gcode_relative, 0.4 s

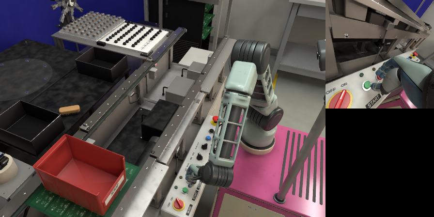R 467 393 749, 23 16 -96, 52 -86 -2, 21, tips 13 22 105, 18 56 105, 3 56 105, -11 57 102, -24 58 92. Camera 307 1012 1687, 31 -69 -66, -91 -42 1

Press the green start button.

G91 G1 X0.8 Y23.9 Z-17.9 A-0.2 B3.9 C15.9 S21.5
